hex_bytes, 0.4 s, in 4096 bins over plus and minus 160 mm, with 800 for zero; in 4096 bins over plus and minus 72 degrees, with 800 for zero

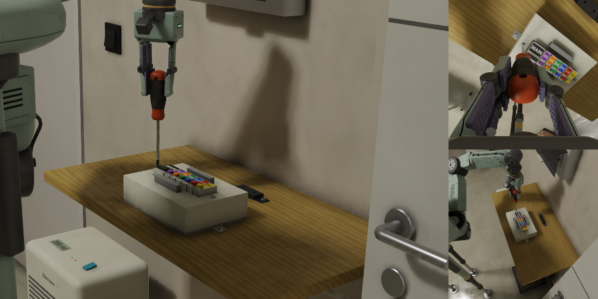R -120 310 1444, 0 100 0, 95 0 -31, 30. Base. Camera 543, 1 29 96, 100 -3 0

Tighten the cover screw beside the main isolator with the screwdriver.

80480486D7F87FA451D4B800800800
